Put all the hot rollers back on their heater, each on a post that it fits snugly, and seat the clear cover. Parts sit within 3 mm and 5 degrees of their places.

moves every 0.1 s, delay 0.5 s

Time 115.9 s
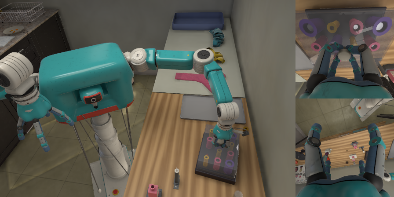C541 R417623358499600500595501532126t500427623i572500623m500572623r428500623e357601383 L569712405501600501539501408013t500512621i514500622m500486621r487500621e557644474

Lt500503500i503500500m500497500r498500500
L501500502t500504500i503500500m500497500r497500500
Lt500514501i513500501m500488501r487500501
Lt500517501i514500501r484500501
Lt500517501i513500501r482500501
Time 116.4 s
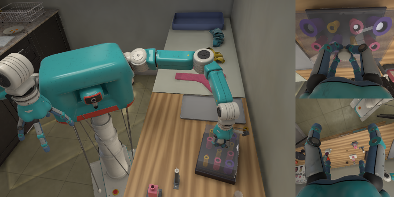C541 R417623358499600500595501532126t500427623i572500623m500572623r428500623e357601383 L570712405501600502539501408017t500514622i515500622m500484622r485500622e557644475

Lt500513501i510500500r485500501
Lt500509501i504500500r489500501
L499495501t500501500i495500499m500504499r501500500
L499487501t500484496i476500491m500521491r523500493
L498474501t500470488i461500479m500536478r540500480
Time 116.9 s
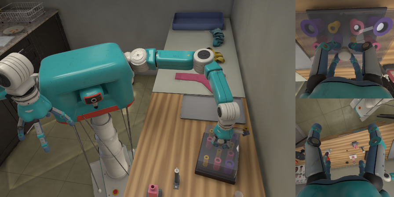C541 R417623358499600500595501532126t500427623i572500623m500572623r428500623e357601383 L570712405501600502539502408035t500524622i524500623m500476623r477500622e557644475

L495465502499500500500t500466482i459500469m500540469r544500470
L484464503t500506503i507500504m500492505r493500504
L474469506t500519510i523500511m500476511r477500511
L465474508500500501500m500476511
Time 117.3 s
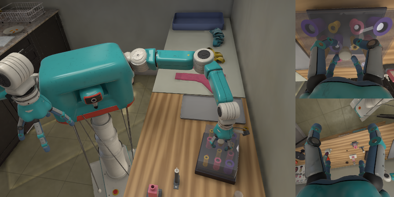C541 R417623358499600500595501532126t500427623i572500623m500572623r428500623e357601383 L570712405501600502539502408051t500536623i531500623m500472623r465500623e557644475

L460476508499500501500i516500505
L461478509
L465481508
L474486506
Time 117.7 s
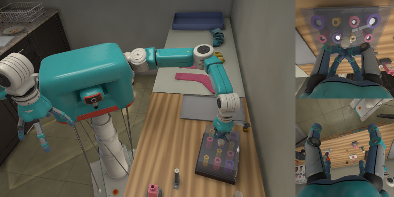C541 R417623358499600500595501532126t500427623i572500623m500572623r428500623e357601383 L567699406501600501539501408001t500509613i506500612m500494612r493500612e558639477

L483491503
L491494502
hold
hold
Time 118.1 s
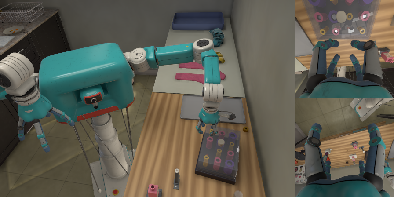C541 R417623358499600500595501532126t500427623i572500623m500572623r428500623e357601383 L551689409500600500539500408043t500529623i528500623m500472623r471500623e558634482

hold
L500499501499500500500
hold
L500499501
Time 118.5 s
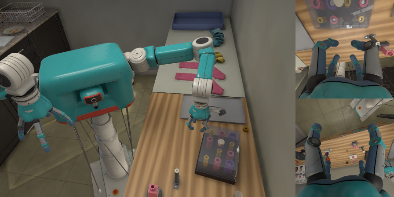C541 R417623358499600500595501532126t500427623i572500623m500572623r428500623e357601383 L543685411500600500540500408045t500529623i529500623m500471623r471500623e557632482

hold
hold
hold
hold
hold
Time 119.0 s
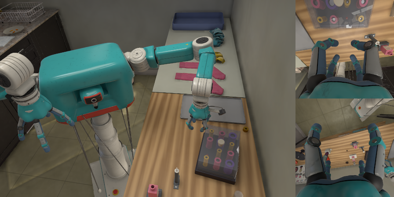C541 R417623358499600500595501532126t500427623i572500623m500572623r428500623e357601383 L543685411500600500540500408045t500529623i529500623m500471623r471500623e557632483

hold
hold
hold
hold
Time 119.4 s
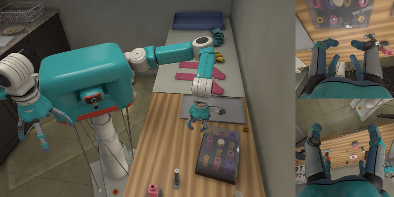C541 R417623358499600500595501532126t500427623i572500623m500572623r428500623e357601383 L543685411500600500540500408045t500529623i529500623m500471623r471500623e557632483

hold
hold
hold
hold
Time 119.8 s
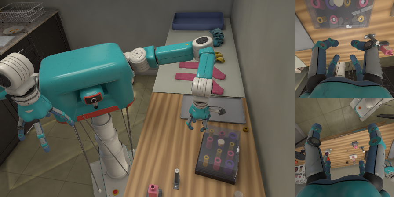C541 R417623358499600500595501532126t500427623i572500623m500572623r428500623e357601383 L543685411500600500540500408045t500529623i529500623m500471623r471500623e557632483

done
